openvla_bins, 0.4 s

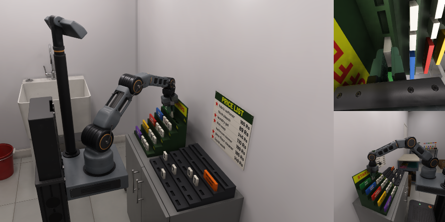R 25 -6 1800, 11 88 47, -93 26 -27, 11. Base. Camera 978, 4 -91 -42

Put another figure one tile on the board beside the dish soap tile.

128 128 128 129 127 129 84 128 128 128
